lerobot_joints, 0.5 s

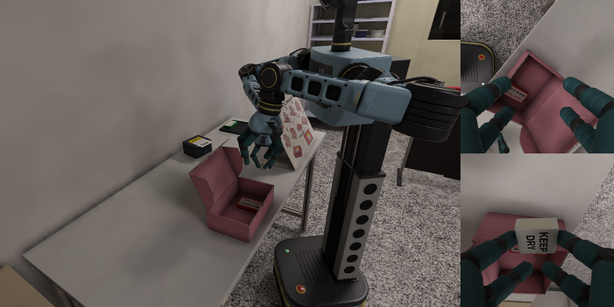R joints 77 30 -108 125 -129 60 130, 322 24 948, 16 35 -92, -91 41 0, 35, tips 18 -26 131, 19 26 131, -19 13 128, -19 -13 128. L joints 135 82 -123 131 -87 87 54, 395 298 1145, 21 0 -98, 97 11 21, 52, tips 19 34 131, 19 -34 131, -19 -34 131, -19 34 131. Torso joints 809. Base. Camera 509 914 1501, -5 -88 -48, -99 9 -5
{"right_j1.pos": 76.5, "right_j2.pos": 29.5, "right_j3.pos": -108.1, "right_j4.pos": 125.4, "right_j5.pos": -129.3, "right_j6.pos": 59.5, "right_j7.pos": 130.2, "right_grip.pos": 31, "right_thumb_x.pos": 18.4, "right_thumb_y.pos": -25.5, "right_thumb_z.pos": 131.0, "right_index_x.pos": 18.6, "right_index_y.pos": 25.6, "right_index_z.pos": 131.0, "right_middle_x.pos": -18.6, "right_middle_y.pos": 12.8, "right_middle_z.pos": 128.0, "right_ring_x.pos": -18.6, "right_ring_y.pos": -12.8, "right_ring_z.pos": 128.0, "left_j1.pos": 135.1, "left_j2.pos": 81.9, "left_j3.pos": -123.1, "left_j4.pos": 131.5, "left_j5.pos": -87.1, "left_j6.pos": 86.9, "left_j7.pos": 54.5, "left_grip.pos": 47, "left_thumb_x.pos": 18.6, "left_thumb_y.pos": 34.1, "left_thumb_z.pos": 131.3, "left_index_x.pos": 18.6, "left_index_y.pos": -34.5, "left_index_z.pos": 131.1, "left_middle_x.pos": -18.6, "left_middle_y.pos": -34.3, "left_middle_z.pos": 130.9, "left_ring_x.pos": -18.6, "left_ring_y.pos": 34.0, "left_ring_z.pos": 130.8, "t1.pos": 808.6, "forward.pos": 0.0, "left.pos": 0.0, "turn_left.pos": 0.0}

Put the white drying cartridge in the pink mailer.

{"right_j1.pos": 73.7, "right_j2.pos": 5.6, "right_j3.pos": -101.2, "right_j4.pos": 93.9, "right_j5.pos": -122.3, "right_j6.pos": 60.1, "right_j7.pos": 128.8, "right_grip.pos": 18, "right_thumb_x.pos": 18.4, "right_thumb_y.pos": -17.3, "right_thumb_z.pos": 129.0, "right_index_x.pos": 18.6, "right_index_y.pos": 11.7, "right_index_z.pos": 127.0, "right_middle_x.pos": -18.6, "right_middle_y.pos": 12.5, "right_middle_z.pos": 128.0, "right_ring_x.pos": -18.6, "right_ring_y.pos": -12.5, "right_ring_z.pos": 127.9, "left_j1.pos": 135.1, "left_j2.pos": 81.9, "left_j3.pos": -123.1, "left_j4.pos": 131.6, "left_j5.pos": -87.1, "left_j6.pos": 86.9, "left_j7.pos": 54.6, "left_grip.pos": 47, "left_thumb_x.pos": 18.6, "left_thumb_y.pos": 34.5, "left_thumb_z.pos": 131.3, "left_index_x.pos": 18.6, "left_index_y.pos": -34.8, "left_index_z.pos": 131.0, "left_middle_x.pos": -18.6, "left_middle_y.pos": -34.3, "left_middle_z.pos": 130.9, "left_ring_x.pos": -18.6, "left_ring_y.pos": 34.6, "left_ring_z.pos": 130.8, "t1.pos": 808.7, "forward.pos": 0.0, "left.pos": -0.1, "turn_left.pos": 0.0}
